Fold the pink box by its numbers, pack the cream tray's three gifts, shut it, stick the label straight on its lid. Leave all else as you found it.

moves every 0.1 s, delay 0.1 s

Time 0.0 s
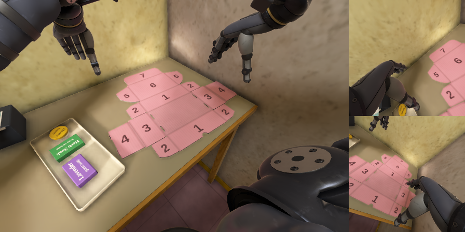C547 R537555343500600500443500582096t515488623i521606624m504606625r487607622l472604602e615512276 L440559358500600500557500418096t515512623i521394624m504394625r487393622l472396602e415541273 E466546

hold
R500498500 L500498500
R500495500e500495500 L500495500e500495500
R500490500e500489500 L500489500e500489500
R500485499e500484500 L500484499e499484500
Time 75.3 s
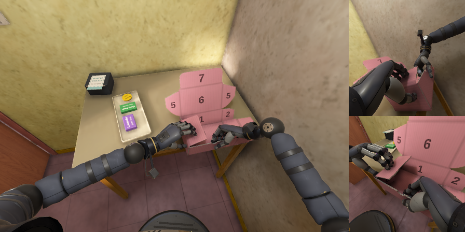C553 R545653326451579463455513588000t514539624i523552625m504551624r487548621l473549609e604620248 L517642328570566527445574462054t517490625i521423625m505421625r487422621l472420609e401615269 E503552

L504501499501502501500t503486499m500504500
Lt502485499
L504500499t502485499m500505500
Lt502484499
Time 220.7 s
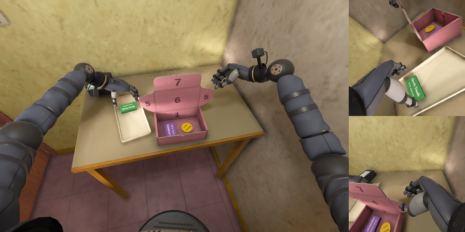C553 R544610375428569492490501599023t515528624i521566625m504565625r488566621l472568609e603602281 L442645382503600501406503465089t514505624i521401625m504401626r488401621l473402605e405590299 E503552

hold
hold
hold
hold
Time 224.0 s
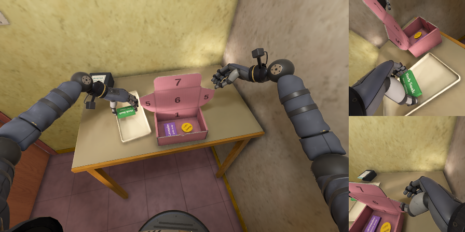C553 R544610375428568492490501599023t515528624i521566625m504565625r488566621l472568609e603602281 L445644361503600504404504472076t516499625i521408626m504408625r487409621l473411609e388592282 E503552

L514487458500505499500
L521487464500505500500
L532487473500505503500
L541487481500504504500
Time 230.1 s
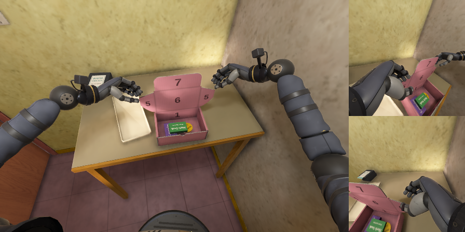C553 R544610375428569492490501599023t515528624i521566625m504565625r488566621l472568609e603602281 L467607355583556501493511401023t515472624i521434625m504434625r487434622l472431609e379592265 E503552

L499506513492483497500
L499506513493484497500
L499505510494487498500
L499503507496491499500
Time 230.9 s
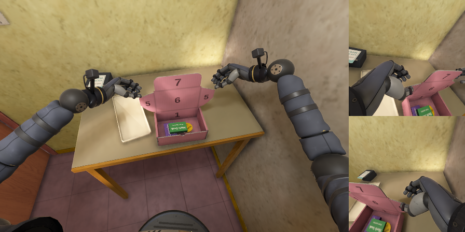C553 R544610375428569492490501599023t515528624i521566625m504565625r488566621l472568609e603602282 L466610362583553516520499402023t515472624i521434625m504434625r487434622l472431609e383599266 E503552

hold
R491511497499497506500 L510509501500503500500
R482521495499495511500 L519519503500506500500
R480525495499495512500 L522522504500507500500e511507512
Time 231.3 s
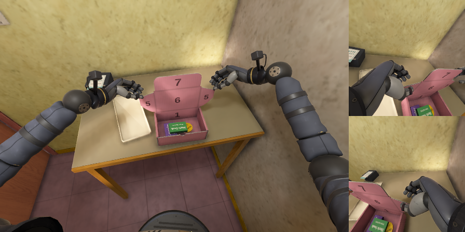C553 R540614374423563488486501599023t515528624i521566625m504565625r488566621l472568609e600606281 L470614362584553513516499401023t515472624i521434625m504434625r487434622l472431609e386601268 E503552

R484520497499495511500t500503500i500497500m500496500r500497500l500496500 L519519503500506500500t500496500i500504500m500504500r500505500l500504500e509505510
R489513497499497507500t500504500i500496500m500495500r500496500l500495500 L512512501t500495500i500505500l500505500e507504506
R494506498500499503500t500504500i500496500m500495500r499496500l501495500 L506506500500502500500t500495500i500505500m500505500r500506500l500505500
Rt500504500i500496500m500495500r499496500l501495500 Lt500496500i500506500m500505500r500506500l500505500
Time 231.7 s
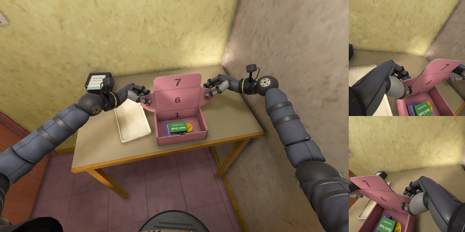C553 R535620372417554484481500598015t515531624i521562625m504561625r488563621l472563609e595610279 L476620363584553508510499400014t515467624i521439626m504439625r487439622l472436609e389602271 E503552

Rt500504500i500496500m500495500r500496500l500495500 Lt500496500i500505500m500505500r500506500l500505500
R500500500t500504500i500496500m500495500r500496500l500496500 L500501500500499500500t500496500i500506500m500505500r500506500l500505500
R500500499500501500500t500504500i500496500m500495500r500496500l500496500 L500501500500498500500t500496500i500506500m500505500r500506500l500505500
R500500498500506500500t500504500i500495500m500495500r500496500l500495500 L501500498500494500500t500495500i500506500m500505500l500505500
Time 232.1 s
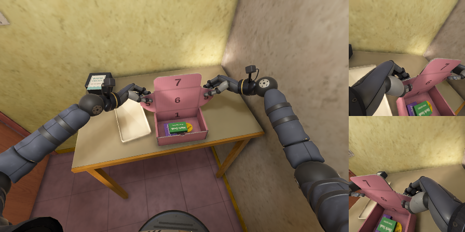C553 R535620372417553484482500598005t515536624i521557625m504554626r487558621l472558609e596610279 L476620363584553509511499401003t515463624i521446626m504445625r487446622l472443609e389603270 E503552

R501500496500510500500t500504500i500495500m500498500r500496500l500495500 L501500496500490500500t500495500m500505500l500504500
R501500494500514500500t500501500i500495500m500500499r500495500 L503500494500485500500t501487495i499508496m501502498r501503499l500506500
R500500494500517500500t501506498i500497499m500497498r500493500l500496500 L504500493500482500500t503474488i499514493m501505496r501505498
R499500493500519500500t502520492i499492496m500493497r501494499l501499500 L503500493500481500500t505465480i498519490m501508495r501507497
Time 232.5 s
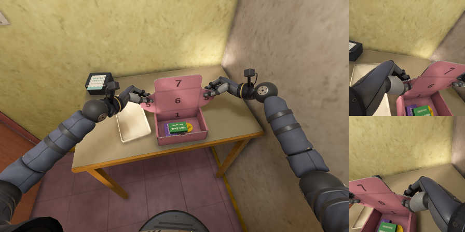C553 R535620371416554498498500600001t515537625i521552626m504553625r487553622l472554609e598613274 L476620362582553523527499404000t515462625i521448626m504447625r487448622l472448609e393610266 E503552

R498500493500519500500t504532484i499486493m501490496l501498499 L503499495500481500500t505466482l501502499
R497500494500518501500t504534482i499484492m501490496r501495498l501498499 L504499495500480500500i496520491m500508496l501502499
R496500494500518501500t504534482m501490495 L504499495500480500500i497520490
R496500494500519501500i499483492r501495498l500499500 L505499495500480499500t504467482i497521490
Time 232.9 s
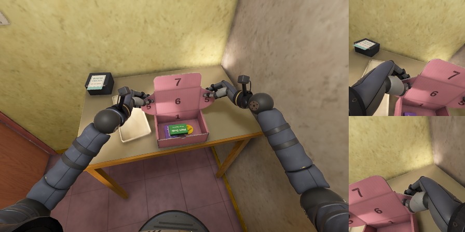C553 R535620369419554524529499596000t514540624i517552624m504551625r487551622l472552609e596620263 L477620360570554547556500417000t515460624i522448626m503448624r487449622l472450609e412626257 E503552

R496501495499519501500i503483492 L505499496500480499500e543519490
R495501495499519500500 L506499496500481499500
R495501496499519500500 L507500496500481500500
R495501496499519501500e460516489 L507500496500480500500e534507502
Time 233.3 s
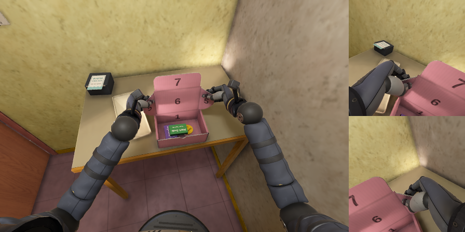C553 R534620368429554546554499584000t515540624i519552625m505551625r488551622l472552609e581629256 L478620359554554565577500436000t515460624i521448626m503448624r487450622l472450609e430633254 E503552

R495501496499519501500e465511491 L508500497500480499500e521502512
R494501497500519501500e470508494 L508500498500481499500e515498518
R493501497500518501500e474505497 L507500499500482499500e514497521
R494501497499514501500e481503500 L506500499500486499500e512497518
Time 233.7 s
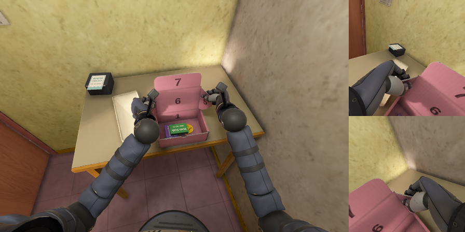C553 R533620367442553562573499569000t515540624i519552625m505551625r488551622l472552609e571632254 L479620358536554576591500457000t515460624i521448626m503448624r487449622l472450609e435633258 E503552

R496501499499508501500e492500502 L504500500500491499500e507497512
R499501502500499500500e514496506 L501500501500501500500e494498505
R501501503500490500500e530493507 L498500502500510500500e480498499
R503501504499484501500 L496500503500515499500
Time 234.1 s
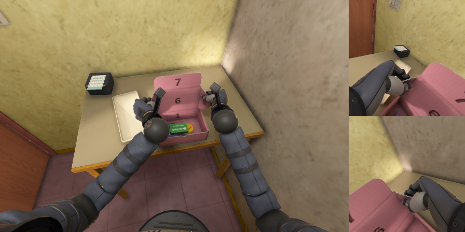C553 R533620367445554564575499566000t515540624i519552625m505551625r488551622l472551609e573631255 L479620358533554577592500461000t515460624i521448626m503448624r487449622l472450609e434631263 E503552

R504501504499483501500t503526488i500487494m500492496r500496498l500499500 L495500503500517499500t503474488i498516493m501505498r501504498
R504500504500486501500t501509497i500496498m500497499r500499499 L495500503500515499500t501491497i499506498m500502499r500501499l500501500
R504500504500489501500t500499500i500501500m500501500r500501500l500501500 L496499502500511499500t500501500i499499500m500499500r500499500l500499500
R503501503499492500500t500498500i500502500m500502500r500503500l500503500 L497499501500508500500t500502500i500498500m500498500r500498500l499498500e481494501
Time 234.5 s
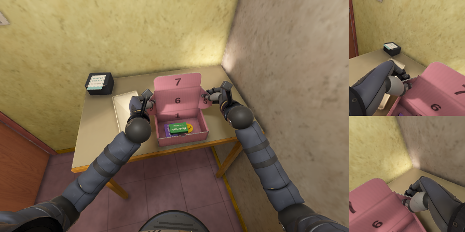C553 R534620368433553551561500580000t515538624i519552625m504552625r487551621l472551609e584627257 L478620359548554569583500444000t515462624i522448626m503448624r487449621l472450609e424629261 E503552

R503500502500494500500t500498500i500503500m500504500r500504500l500503500 L496500501500506500500t500502500i500496500m500497500r500497500l500497500
R504500502500496500500t500497499i500504500m500504500r500504500l499505500 L495500500500504500500t500503500i500495500m500496500r500496500l500497500
R507500500500497500500t500489500i501512501m500512500r501510500l500517500 L493500498500502500500t500511499i500485500m500488500r500487500l501480500
R514499495500501500500t500479499i501518500m500514499r500519500l501524499 L488499491500499500500t500521499i500482500m500485501r500478500l502473499
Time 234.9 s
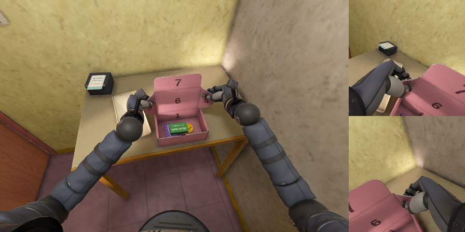C553 R536620369428554545553500585012t515532624i519559625m504559625r488558622l472560609e592624259 L476620359553554565578500437012t515468624i521440626m503441624r487442622l472441610e416627261 E503552

R522498490500505500500t500484500i501516501m500513500l500516500 L483498485500496500500t500517500i500485500m501486501r500482500l501481499
R527497487500507500500t500493500i501509500m500511500r500510500l500508500 L478497479500493500500t500507500m501490500e489500481
R529497487500509500500r500504500 L476498478500491500500m500494500e490500480
R529500492500511500500r500502500 L475500484500489500500t500498500i500499499m500497500e495501482
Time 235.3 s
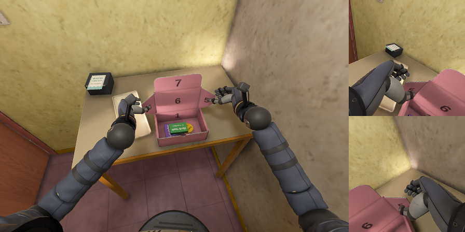C553 R547619364433554552561500579042t515518624i521574625m504574625r488574622l472578609e596624252 L467619351547554570583500444042t515483624i521425626m504426625r487424622l473422609e412627253 E503552

R525502499500511500500i500501500 L477501491500488500500l500500501e500502487
R517503505500510500500 L482503499500490500500
R511504507500508500500 L488504504500492500500
L494502504
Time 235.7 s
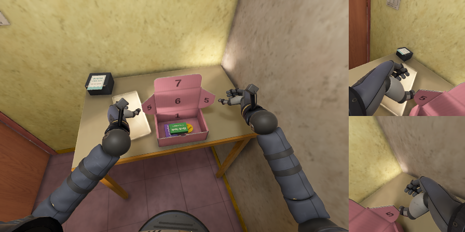C553 R555620365441553560571500570042t515518624i521575625m504575625r488575622l472578609e594626249 L459620350537554576590500456042t515482624i521425625m504425625r487424622l473422609e412627250 E503552

R501500502 L498500501
R500499500
hold
hold
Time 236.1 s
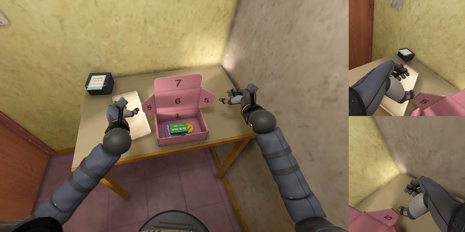C553 R556621366442553561573500569042t515518624i521575625m504575625r488575622l472578609e592627250 L458620350536554576591500458042t515482624i521425625m504425625r487424622l473422610e413628250 E503552

Re490505500
Re478510498
Re470512497 L500500500
Re468511498
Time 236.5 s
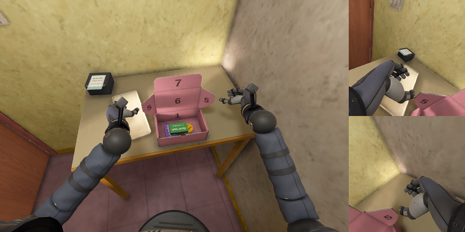C553 R556620366442553561572500569042t515518624i521575625m504575625r488575622l472578609e584630249 L458620350536554576591500458042t515482624i521425625m504425625r487424622l473422610e413628250 E503552

R500500500500501500500e476507499
Re489503500
hold
hold
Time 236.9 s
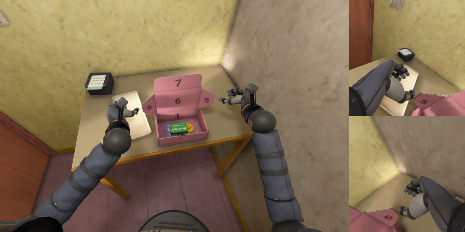C553 R556620366442553562573500568042t515518624i521575625m504575625r488575622l472578609e578632248 L458620350536554576591500458042t515482624i521425625m504425625r487424622l473422610e413628250 E503552

R500500500
hold
R500501507 L498501505500499500500
R501502518499499499500 L495503515499499500500
R497504523499498499500 L498504521
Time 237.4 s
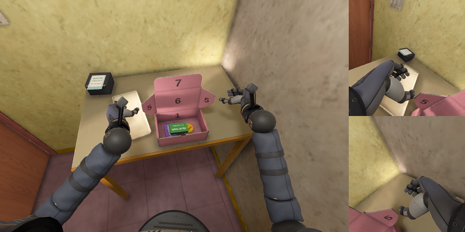C553 R556621369442553562573500568042t515518624i521575625m504575625r488575622l472578609e578631252 L457621352535554577591500459042t515482624i521425625m504425625r487424622l473422610e414628252 E503552

R489506519499499500500e497496516 L507505519
R484505508e500497508 L514505510
R484502496e501500499 L517502498500499500500
R486499487500499500500 L517499490500500500500
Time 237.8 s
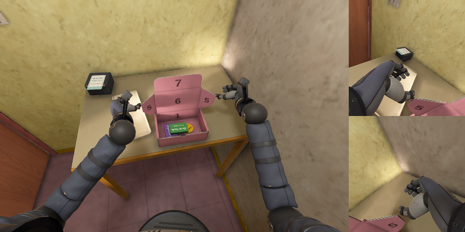C553 R551623374442555560572501569042t515518624i521575625m504575625r487575622l472578609e578630255 L461623358535555576591499459041t515481624i521425625m504425625r487424622l473422610e419629255 E503552

R488498482500498500500 L517497487500503500500e503502497
R489498484500494500500 L515498489500507500500e494498497
R490499489500489500500e511498494 L512498495500512500500
R490498495500485500500 L511499499500516499500
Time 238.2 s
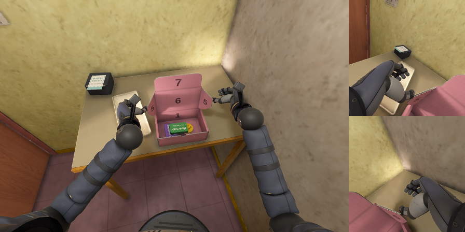C553 R546622368438555556567501574041t514519624i521575625m504575625r487575622l472578609e580630251 L468622353540554574588499453041t514480624i521425625m504425625r487424622l473422610e417629254 E503552

R490499498500483501500t501499501 L509499502500517499500t501502500
R490499500500481501500 L509499503500518500500
R490499501500481500500 L509499504500519500500t502503501
R491498502500482500500 L507499505500519499500
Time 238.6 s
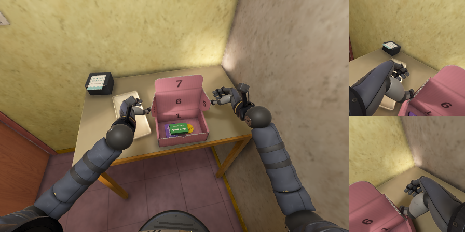C553 R541622366426554541549501587040t514520624i521575625m504575625r487575622l472578609e590627254 L472622354556554563575499434040t514480624i521425625m504425625r487424622l473422610e409625255 E503552

R491499502500482501500t502497500 L506499505500518499500t502504501e472479511
R491499503500481501500 L507499505500518500500
R491499503499481501500t503496500 L508499506500518500500
R491499503499482501500 L507499506500518499500
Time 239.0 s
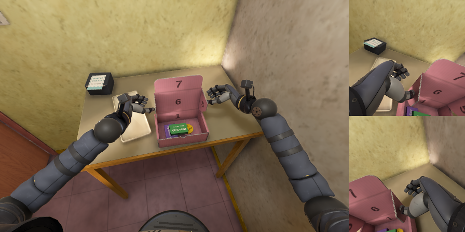C553 R537622367417554516519501598041t514520624i521575625m504575625r488575622l472578609e601616264 L476622355573554542551499414042t514482625i521425625m504425625r487424622l473422610e396614261 E503552

R491499503500482501500t503497500 L507499506500518499500
R490499504500481500500 L507500507500519500500t503502500
R490500505500481500500 L507500507500519500500
R490500504500482501500t503499500 L507501507500518499500
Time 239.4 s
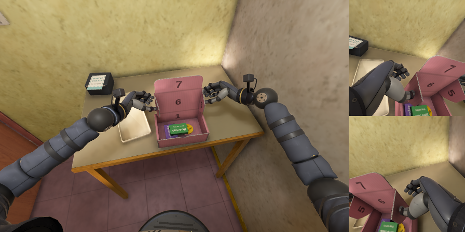C553 R533622367416554492491501600043t514517624i521575625m504575625r488575622l472578609e600612274 L480622358582554520525499403043t515483625i521425625m504425625r487424622l473422610e388603270 E503552

R490500503500482501500 L508500506500518499500t502500500
R490500503500482500500t504500501 L508500505499517500500
R491500502500484500500 L506500505499515500500t502499500
R491499501500487500500t501505500i500495500m500496500r500495500l500495500 L506499505500513499500t501495500i500504500m500505500r500505500l500503500
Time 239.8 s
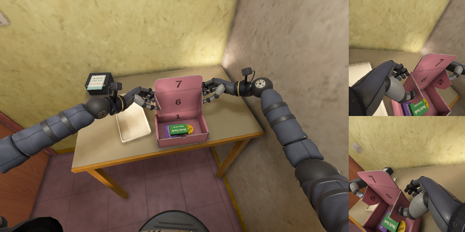C553 R529622368421553470465501594044t515516625i521575625m504575625r487575622l472578609e593607284 L483622359585553498499498400044t515484625i521425625m504425625r487424622l473422610e385589281 E503552

R493499500500491500500t500506500 L505499504500510500500t500494500l500508500
R494499500500495500500t500501499i500495500m500496500r500495500l500495500 L505499501500506500500t499499500i500504500m500505500r500505500l500503500
R497499500500499500500t500499500i500495500m500496500r500496500l500496500 L504499500500501500500i500504500m500504500r500505500l500504500
R498499499500503500500m500496500 L503499500500497500500i500504500m500503500e499495502
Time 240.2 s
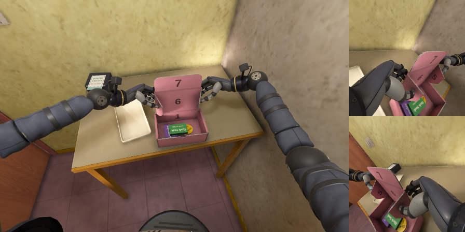C553 R527621368425553460454501589037t514518624i521570625m504571625r488570622l472572609e590605289 L485621361584553488487498401037t514482625i521429625m504430625r487430622l473428610e386587284 E503552

R498499499500505500500t502507500i500499500m500501500r500497500l500496500 L502499499500495500500t501498500i500499500m500499500r500504500l500505500
R498499500500505500500t502510499i500499499m500501500 L502498499500495500500t502491499i499501500m500500499
R499499500500505500500t502511499i500498500m500499500r500496500l500496500 L502499500500496500500m500501500
R499499501500505500500i500497500 L501499501500496500500t502492499i500503500m500502500r500502500l500502500
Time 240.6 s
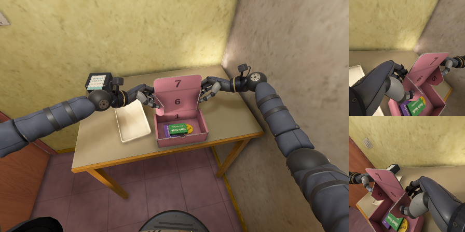C553 R526621368423553465459501591030t513523624i521566625m504570625r488566622l472568609e591607286 L485621361584553493493498400032t513478624i521431625m504432625r487434622l473432610e386586284 E503552

R498499501500505500500i500496500m500497500r500497500l500497500 L502499502500495500500t502494499i500503499m500503500r500503500l500503500
R498499501500505500500t502505499i500495499m500497500r500497500l500497500 L502499502500495499500m500503500
R498500501500504500500t502506499i500495499 L502499502500496499500t502495500i500503500r500502500l500502500
R498500501500504500500m500498500r500498500l500498500 L501499502500496500500
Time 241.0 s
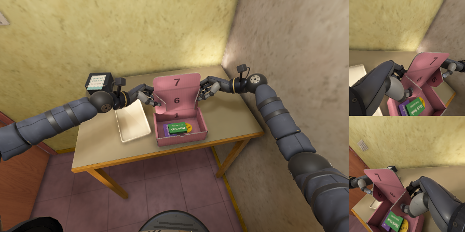C553 R526621369421553470465501594025t513526624i521565625m504566625r488562622l472564609e592608284 L486621362585553499500498400025t513474623i521434624m504435625r487437622l473435610e387590283 E503552

R498500502t502506499i500496499 L501499502t502495500i500503500m500502500r500502500l500502500
R498500501500502500500t502507499i500496499m500499500r500498500l500499500 L501500501500498500500t502493499i500504500m500503500r500503500l500503500
Rt502508499i500495499m500498500l500499500 Lt502492498i500505499m500504499
Rt502509498i500495499m500498499l500499500 Lt502490498i500506499m500504499r500503500l500503500
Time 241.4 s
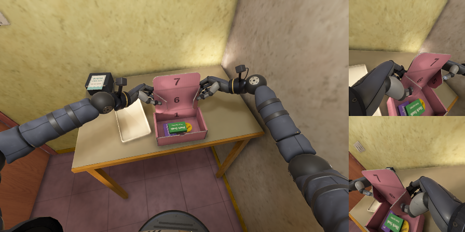C553 R525621370420553473468501595022t513527624i521564625m504565625r488561622l472562609e592608284 L486621363585553502503498400021t514472624i521436625m504437625r487439622l473437610e387591282 E503552

Rt502511498i500494499m500498499r500498499l500498500 Lt502489497m500504499r501502499
Rt502512497i500493498m500498499r500498499 Lt502489497i500506498r501502499
Rt502512497i500493498m500498500r500498499 Lt501489497i500506498m500504499r501502499l499502500
Rt502511497i500492498m500497500l500499500 Li500506498m500504499r500501500
